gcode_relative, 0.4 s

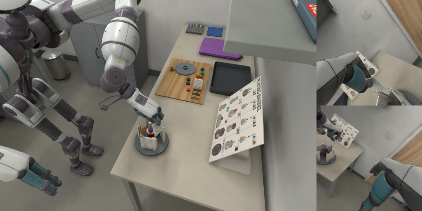R 515 -496 339, 0 0 -100, 100 0 0, 119, tips 21 -14 152, 30 130 154, 6 130 155. L 768 -134 230, 27 20 -94, -95 24 -22, 0, tips 22 -50 152, 25 -67 154, 9 -56 78. Base. Camera 915 -585 844, -20 65 -73, 96 27 -2

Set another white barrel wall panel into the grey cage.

T2 G91 G1 X-0.8 Y-1.8 Z-11.9
